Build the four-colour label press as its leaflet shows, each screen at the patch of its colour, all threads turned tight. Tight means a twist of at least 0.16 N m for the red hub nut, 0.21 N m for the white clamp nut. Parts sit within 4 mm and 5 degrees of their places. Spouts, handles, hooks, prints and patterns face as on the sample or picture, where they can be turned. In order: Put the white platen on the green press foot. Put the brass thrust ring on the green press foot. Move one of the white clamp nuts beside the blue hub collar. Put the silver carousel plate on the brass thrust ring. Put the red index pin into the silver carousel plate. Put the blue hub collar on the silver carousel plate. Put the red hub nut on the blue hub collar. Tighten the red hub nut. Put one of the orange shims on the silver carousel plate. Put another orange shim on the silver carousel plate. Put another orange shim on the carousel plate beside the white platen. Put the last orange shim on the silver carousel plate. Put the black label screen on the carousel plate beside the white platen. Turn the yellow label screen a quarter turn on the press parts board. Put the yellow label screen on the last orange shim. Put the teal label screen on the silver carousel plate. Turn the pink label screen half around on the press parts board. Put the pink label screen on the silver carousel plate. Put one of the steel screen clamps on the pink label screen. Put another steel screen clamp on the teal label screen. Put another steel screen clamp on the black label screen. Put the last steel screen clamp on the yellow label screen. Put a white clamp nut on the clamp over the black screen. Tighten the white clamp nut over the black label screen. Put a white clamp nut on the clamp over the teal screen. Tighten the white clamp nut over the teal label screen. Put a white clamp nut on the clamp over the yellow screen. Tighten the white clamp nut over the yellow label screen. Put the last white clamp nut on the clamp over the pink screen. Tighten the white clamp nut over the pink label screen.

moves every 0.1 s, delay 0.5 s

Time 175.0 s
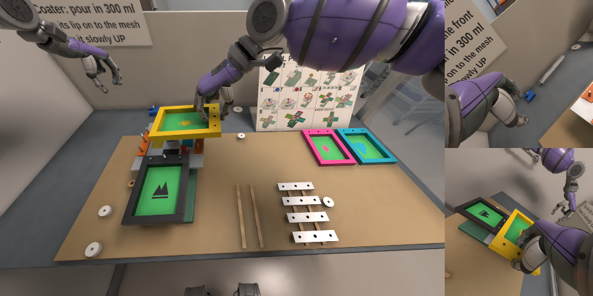C550 R489561333500600500400500495024t515529624i524568625m507568625r490543556e579514297 L407557368499600501478500402038t515480625i524426625m506426626r490459566e391510271 E498550

R443505501e444506501
R446514500501499501500t504526491i498486496e446517498
R452519501e452522495
R469523501
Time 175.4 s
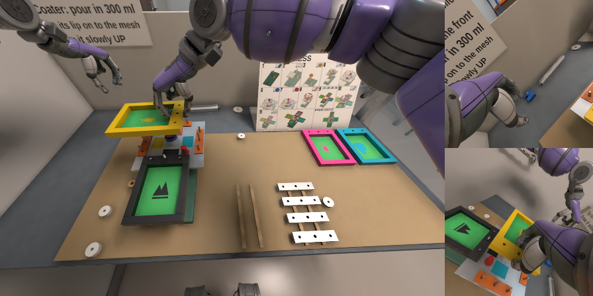C550 R465559333499600499400499495024t515529624i524568625m507568625r490543556e558512303 L407557368499600500478500402038t515480625i524426625m506426626r490459566e391510271 E498550

R485521501
R496513501
hold
hold
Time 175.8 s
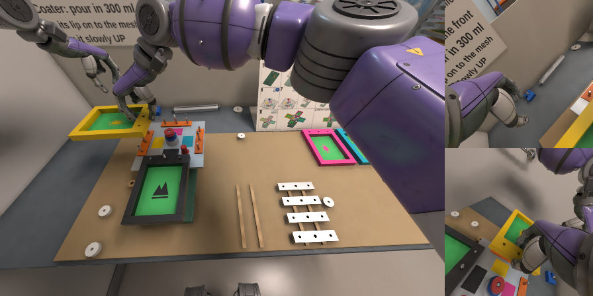C550 R441563333498600499400498494024t515529624i524568625m507568625r490543556e534515304 L407557368499600501478500402038t515480625i524426625m506426626r490459566e391511271 E497550

hold
R501504500501499502500
R501507500503498503500
R500509500
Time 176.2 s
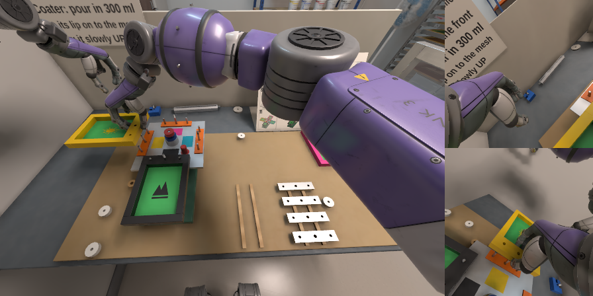C550 R435570333498600500400498494024t516529624i524568625m506568625r490543556e525521302 L407557368499600500478500402038t515480625i524426625m506426626r490459566e391510271 E497550

R500508500
R500508500t502526491
R500509500
R500508500
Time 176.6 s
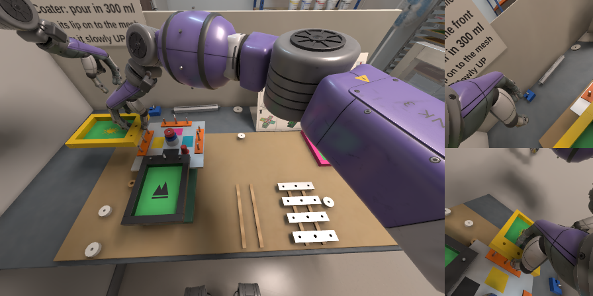C550 R435571333496600501400497493024t516529624i524568625m506568625r490543556e526522303 L407557368500600501478500402038t515480625i524426625m506426626r490459566e391510271 E498550

R500507500
hold
R500502500
hold
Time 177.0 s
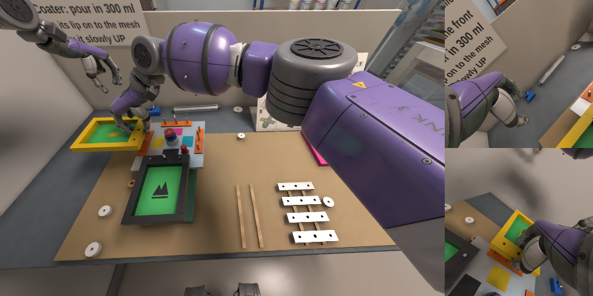C550 R435575333496600503400496492024t516529624i524568625m506568625r490543556e527524303 L407557368500600501478500402038t515480625i524426625m506426626r490459566e391511271 E498550

hold
R499502500499500501500
R499506500t501526490
R500510500
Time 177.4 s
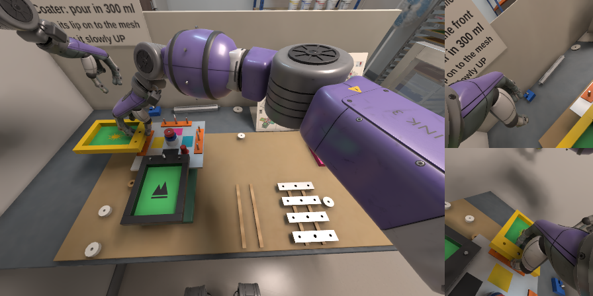C550 R435577333495600503400496493024t516528624i524568625m506567625r490543556e527526303 L407557368500600501478500402038t515480625i524426625m506426626r490459566e391511271 E497550

R500512501e499513500
R500512501
R500509500
R500505500
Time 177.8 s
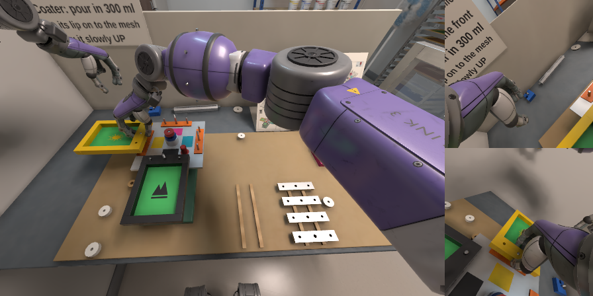C550 R435578333495600502400495493024t516528624i524568625m506567625r490543556e527526303 L407557368500600501478500402038t515480625i524426625m506426626r490459566e391511271 E498550

hold
hold
R500502500t500513496i499493498m500493497
Rt500501500i500500501m500499500
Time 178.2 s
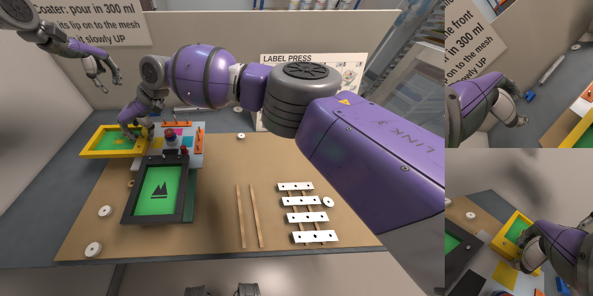C550 R435583333495600502400495493024t516529624i524568625m506567625r490543556e526531303 L407557368500600501478500402038t515480625i524426625m506426626r490459566e391511271 E497550

Rt500499500i500501500m500501500
Rt500499500i500501500m500502500
Rt500499500i500502500m500502500
Rt500498500i500503500m500503500
Rt500498500i500503500
hold
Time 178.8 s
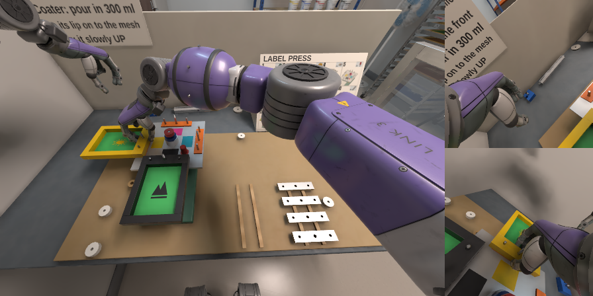C550 R435583333495600502400495493027t516527624i524569626m507568626r490543556e527531303 L407557368500600501478500402038t515480625i524426625m506426626r490459566e391511271 E497550

R500494500
R500482500
R506475502500502500500t500497500i500501500m500502500r500499504
R516476504499506499500t500496500r500498506
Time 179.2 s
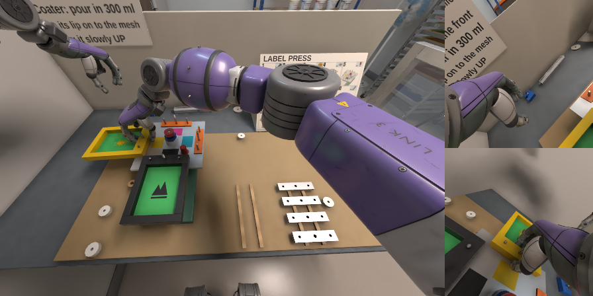C550 R435584333495600502400495493032t516525624i524571625m507571626r490543556e527532303 L407557368500600500478500402038t515480625i524426625m506426626r490459566e391511271 E497550

R531480508499509499500r500498507
R544486510500512500500t499498501r500499505e548482506
R553491512500513500500r500500504e554482503
R556494513499513500500e553486499
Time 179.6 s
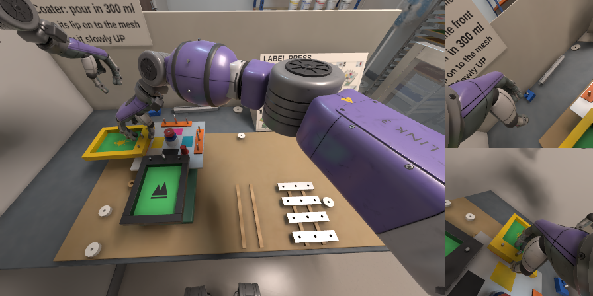C550 R435579333495600502400495493034t516524624i524573625m507572626r490543556e527530303 L407557368500600501478500402038t515480625i524426625m506426626r490459566e391511271 E497550

R556496513499513499500
R556500513499514499500
R556500513500515499500
R556501513500515499500e545493486
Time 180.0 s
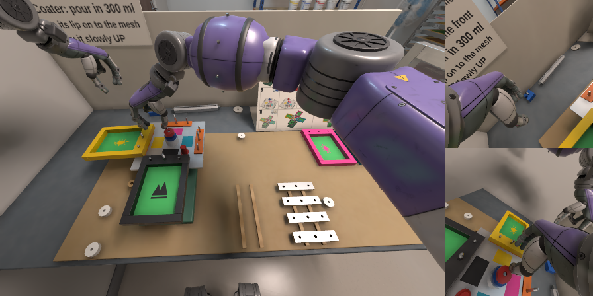C550 R450571337495600502400495507039t515520624i524574626m507574626r490540564e540523305 L407557368500600500478500402038t515480625i524426625m506426626r490459566e391510271 E498550

R555501513499514499500e540494485
R554502513499514499500e538496483
R556502513499515499500e536497482
R555503513499515500500e533498482
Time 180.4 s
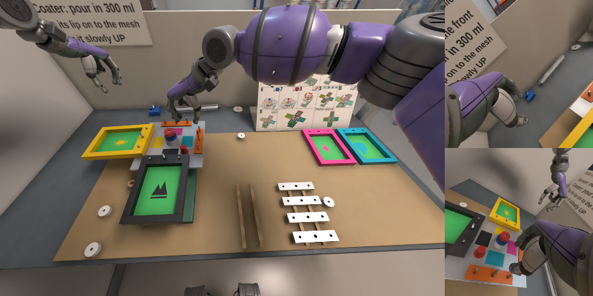C550 R474570342496600502404496527039t515520625i524574626m507574626r490541566e562518303 L407557368500600501478500402038t515480625i524426625m506426626r490459566e391510271 E498550

R557504513500516500500
R556504513500516499500
R556504513499516499500
R555505513499516499500e523503481
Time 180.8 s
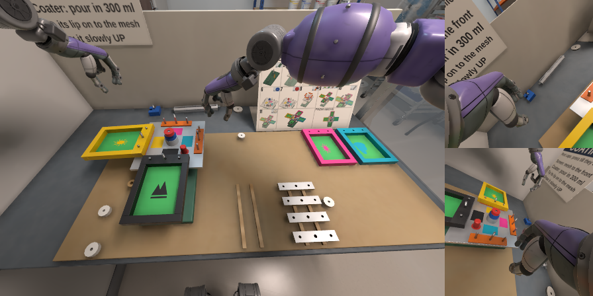C550 R497571348498600503412497547039t515520625i524574626m507574626r490541566e580516297 L407557368500600501478500402038t515480625i524426625m506426626r490459566e391511271 E498550

R555506513499516499500e521502482
R556505513500516499500e519502482
R554506513500515500500e516503484
R555507513500515500500e514503485
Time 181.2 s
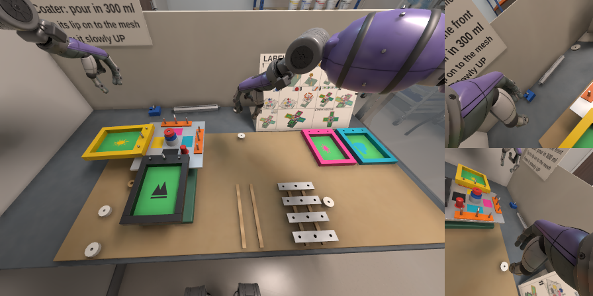C550 R521572353499600503425497566039t515520625i524574626m507574626r490541566e594517289 L407557368500600500478500402038t515480625i524426625m506426626r490459566e391511271 E497550

R555508513499515499500
R556508513499515499500
R555508513500514500500
R555509513500514500500
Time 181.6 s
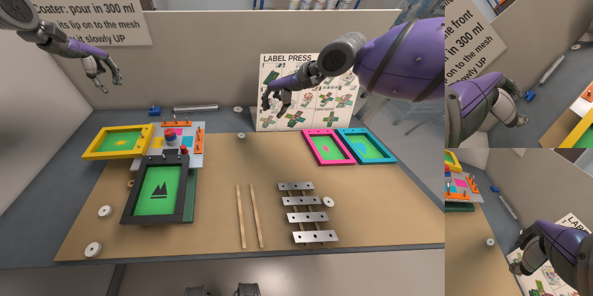C550 R544575359499600502442498582039t515520625i524574626m507574626r490541566e603518281 L407557368500600500478500402038t515480625i524426625m506426626r490459566e391511271 E497550

R555510513500514499500e503503496
R554510512500514499500e501502499
R553511513500513499500e498506504
R551514512500512500500e496508507
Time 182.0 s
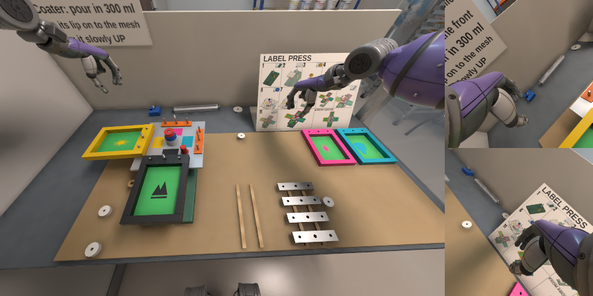C550 R567578364500600501461499592039t515520625i524574626m507574626r490541566e608520275 L407557368500600501478500402038t515480625i524426625m506426626r490459566e391511271 E497550

R541515510500510500500
R530515506500509500500
R515511504500506499500
R506505502
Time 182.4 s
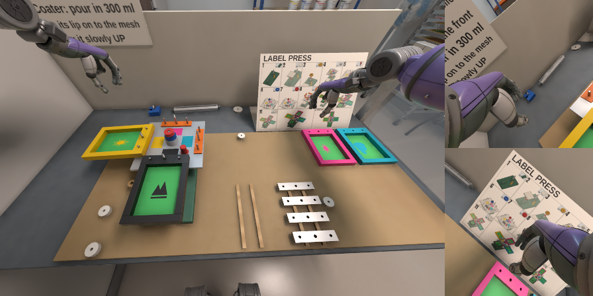C550 R591582369500600500481500598039t515520625i524574626m507574626r490541566e610522273 L407557368500600501478500402038t515480625i524426625m506426626r490459566e391510271 E497550

hold
hold
B499498500
B498493500
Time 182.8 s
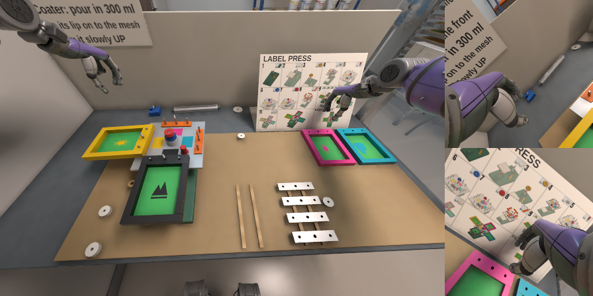C550 R606588373499600500495500600039t515520625i524574626m507574626r490541566e608526276 L407557368500600500478500402038t515480625i524426625m506426626r490459566e391511271 E497550

B496486500
B495478501
B493472501
B492468501
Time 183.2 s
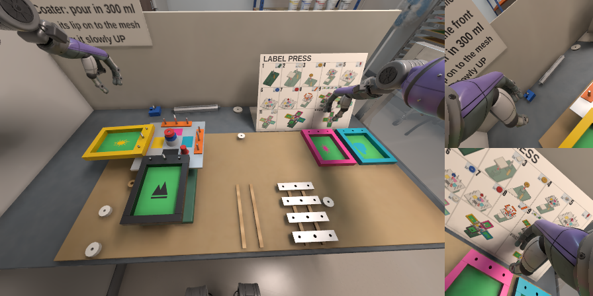C550 R607589374500600500496500600039t515520625i524574626m507574626r490541566e607527277 L407557368500600500478500402038t515480625i524426625m506426626r490459566e391511271 E497550

B491466500
B492466500
B492468501
B493472501
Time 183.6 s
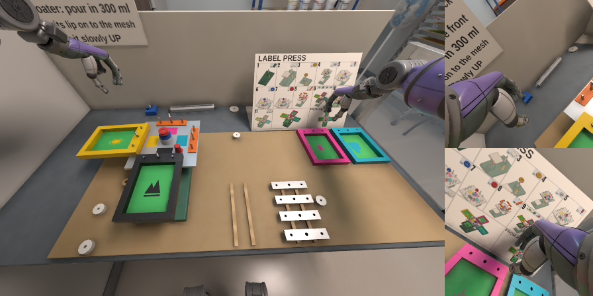C550 R607589373501600500496500600039t515520625i524574626m507574626r490541566e606527277 L407557368500600501478500402038t515480625i524426625m506426626r490459566e389511271 E498550

B494478501
B496485500
B498492500
hold
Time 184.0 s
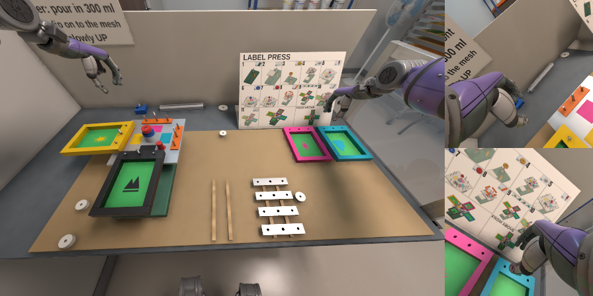C550 R607589374500600500496500600039t515520625i524574626m507574626r490541566e605527277 L407557368499600501478500402038t515480625i524426625m506426626r490459566e389511271 E497550

hold
hold
hold
hold
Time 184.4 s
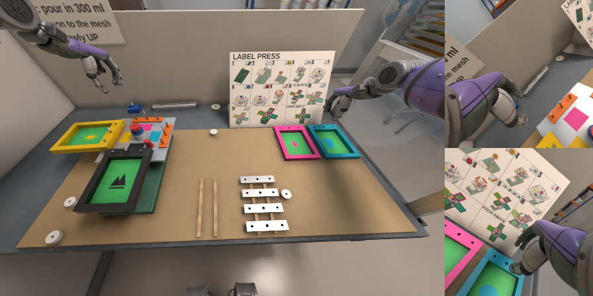C550 R607589374500600500496500600039t515520625i524574626m507574626r490541566e607527277 L407557368499600501478500402038t515480625i524426625m506426626r490459566e390511271 E497550

R502510500
R503521499
R503528499
R502528500
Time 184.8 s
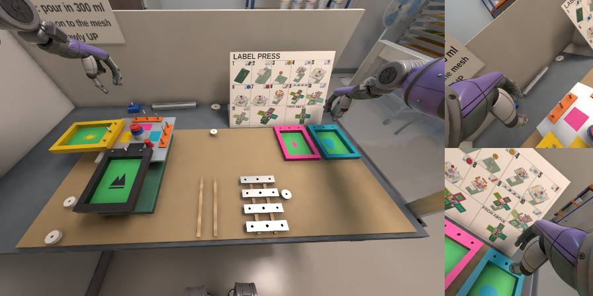C550 R607589373500600500496500600039t515520625i524574626m507574626r490541566e608527277 L407557368500600501478500402038t515480625i524426625m506426626r490459566e391511271 E498550

R501526500
R500522500t500504500i500497500m500497500
R500517500t500510500i500491500m500491500
R500512500t500504499i500498499m500498499
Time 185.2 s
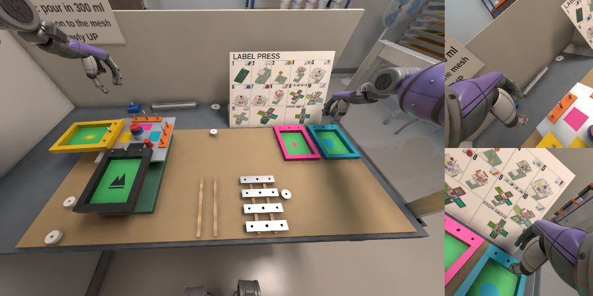C550 R608595373500600500496500600039t515520625i524574626m507574626r490541566e607529277 L407557368500600500478500402038t515480625i524426625m506426626r490459566e391511271 E498550

R500507500t501513497i499494499m499494498r500500499
Rt502523493i499490497m499490496r500500497
Rt503529490i498485496m499486495
Rt503527490r500500497
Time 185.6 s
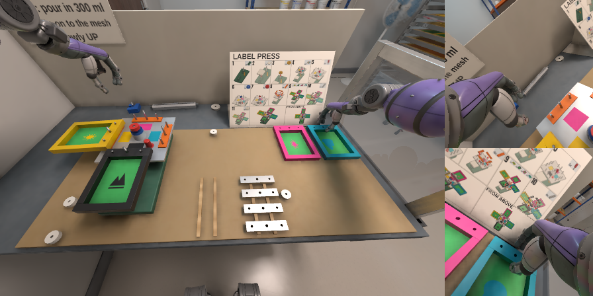C550 R608605373500600500496500600035t515522625i524572626m507572626r490541566e605534279 L407557368500600500478500402038t515480625i524426625m506426626r490459566e391511271 E497550

Rt503527490i498485496m500486495r500500497
hold
Rr500500497
hold
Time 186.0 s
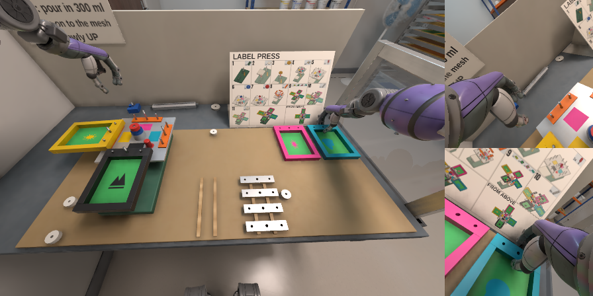C550 R608607373500600500496500600025t515528624i524568625m506568625r490541564e605536279 L407557368500600501478500402038t515480625i524426625m506426626r490459566e391511271 E497550

Rr500501497
hold
R500499500
R500490500r500501499
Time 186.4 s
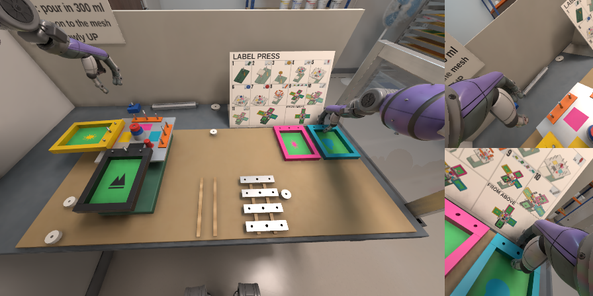C550 R608607373500600500496500600024t515528624i523568625m507568625r490541560e605536279 L407557368500600501478500402038t515480625i524426625m506426626r490459566e391511271 E497550

R498480500
R490477498500497501500e506486494
R480479496500493501500e506486494
R465482493500490500500e506487494
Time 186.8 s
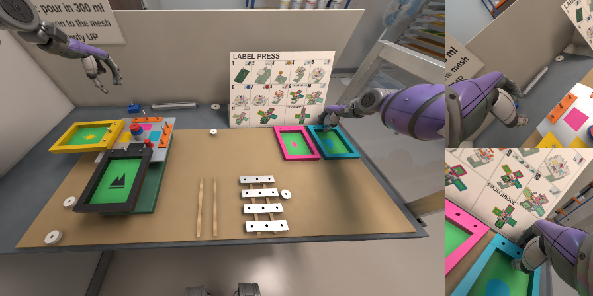C550 R608607373500600500496500600024t515528624i523568625m507568625r490542557e605536279 L407557368500600500478500402038t515480625i524426625m506426626r490459566e391511271 E497550

R453483491499488500500e504487496
R446484489499486500500
R445486489499486500500
R443485489499485500500
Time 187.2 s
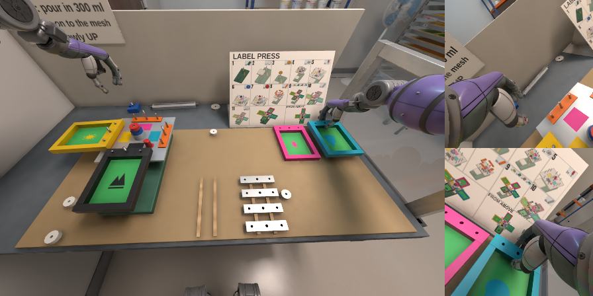C550 R605600373500600500493500600024t515528624i523567625m507567625r490542556e606532278 L407557368500600500478500402038t515480625i524426625m506426626r490459566e391510271 E497550

R444486489499484500500e495493506
R444487489499484500500e492491509
R443488489499484500500e490492511
R444488490499484500500e488495513
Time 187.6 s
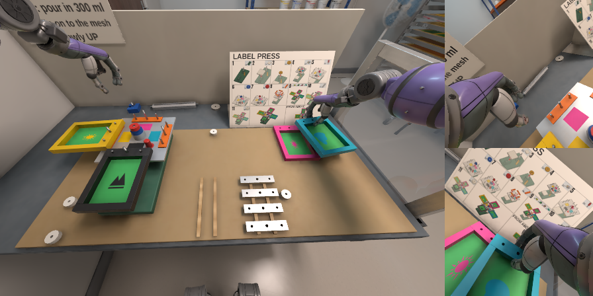C550 R586593369500600500475500597024t515528624i523567625m507567625r490543556e608527275 L407557368500600500478500402038t515480625i524426625m506426626r490459566e391511271 E498550

R444489489499483500500e485496516
R442487489500482501500e482494518
R444488489499483500500e480493518
R444489489499483500500e478497519
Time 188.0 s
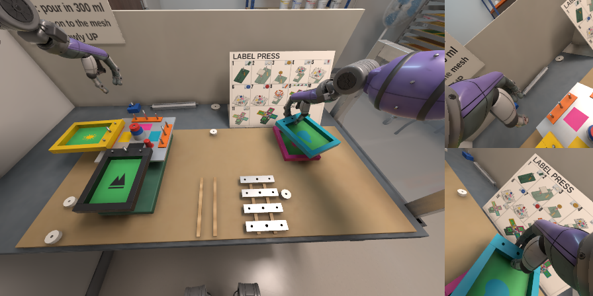C550 R562588364501600500454501589024t515528624i523567625m507567625r490543556e607524278 L407557368500600501478500402038t515480625i524426625m506426626r490459566e391511271 E497550

R443488489500483500500e475497520
R444489488500483500500e472495520
R445489489499483500500
R445491489499483500500
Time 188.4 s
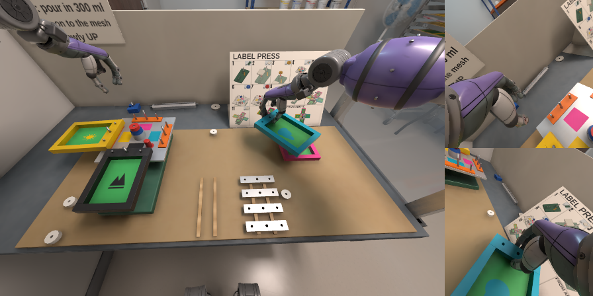C550 R538583359501600499434501575024t515528624i523567625m507567625r490543556e601522284 L407557368500600501478500402038t515480625i524426625m506426626r490459566e391510271 E497550

R444491489500484499500t501527490i499486496r500501499
R443489489500484500500e460497518
R444490489500484500500e459497515
R443490489500484500500e453499515
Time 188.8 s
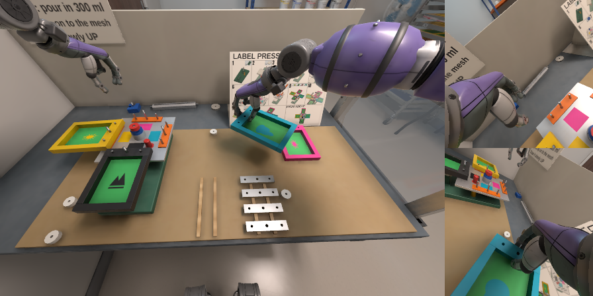C550 R515578355502600500417502556024t515528624i523567625m507567625r490543556e590520292 L407557368500600501478500402038t515480625i524426625m506426626r490459566e391511271 E498550

R443490488500485499500e451501512
R444492488500486499500e449503509
R445491489500486500500t503528490i498487496e448502505
R449494490500487500500e449501501
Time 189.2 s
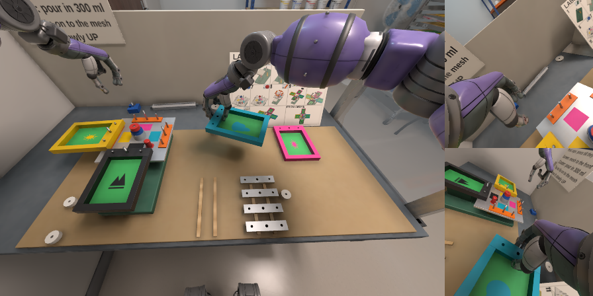C550 R491574350502600499406502534024t514528624i524567625m507567625r490543555e575519300 L407557368499600500478500402038t515480625i524426625m506426626r490459566e391510271 E498550

R454495491501489500500
R468499494501492500500
R482503496500495500500
R493503499500497500500
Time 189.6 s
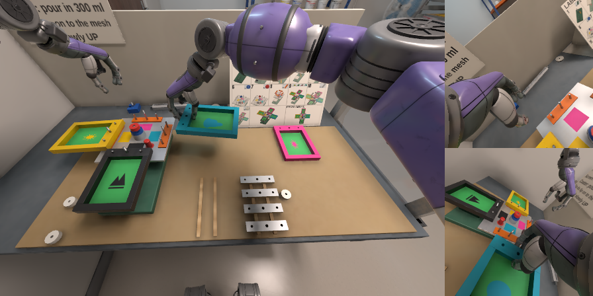C550 R467571345504600500401503513024t514528624i524567625m507567625r490543555e555520305 L407557368499600501478500402038t515480625i524426625m506426626r490459566e391511271 E497550

R499501500
Rt504528489
hold
R500500500500501499500
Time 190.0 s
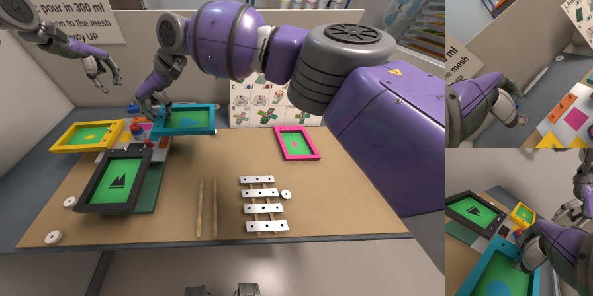C550 R450570342503600501400503498024t514528624i524567625m507567625r490543555e536521305 L407557368500600500478500402038t515480625i524426625m506426626r490459566e391511271 E498550

R500504500500503498500
R500507500500504498500
R500509500499503498500
R500509500
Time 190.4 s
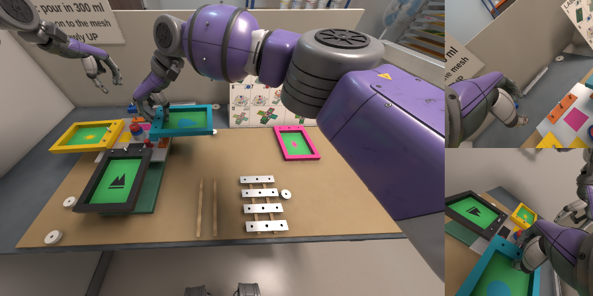C550 R449570341503600501400503496024t514528624i524567625m507567625r490543555e533522304 L407557368500600501478500402038t515480625i524426625m506426626r490459566e391511271 E497550

R500510500
R500510500
R500506500
hold
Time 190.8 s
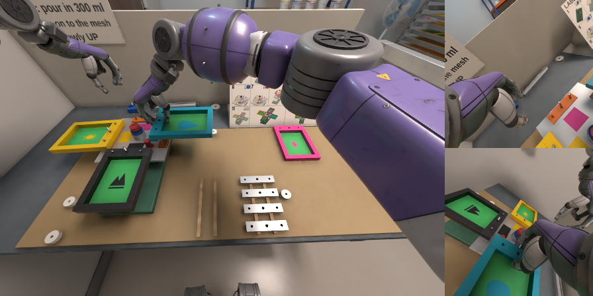C550 R449572341505600500400505500024t514528624i524567625m507567625r490543555e533522304 L407557368500600500478500402038t515480625i524426625m506426626r490459566e391511271 E498550

hold
hold
R500500500501500501500
R500501501501499502500
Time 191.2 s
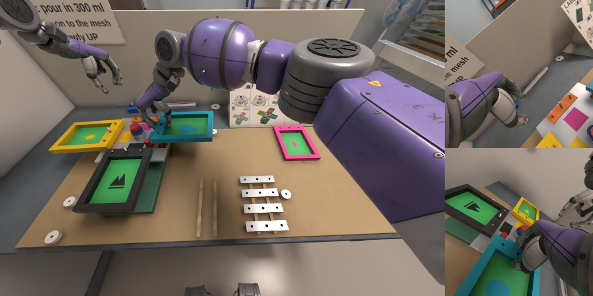C550 R449576341506600500400506501024t514528624i524567625m507567625r490543555e532524304 L407557368500600500478500402038t515480625i524426625m506426626r490459566e391511271 E497550

R501504500t505528490
R500507500
R500510500
R500513500500500500500
R500512500
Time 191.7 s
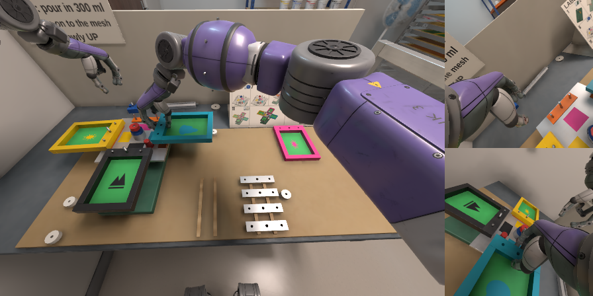C550 R449577341505600501400505501024t514528624i524567625m507567625r490543555e533525304 L407557368500600500478500402038t515480625i524426625m506426626r490459566e391511271 E498550

R500509500
R500504500
hold
hold
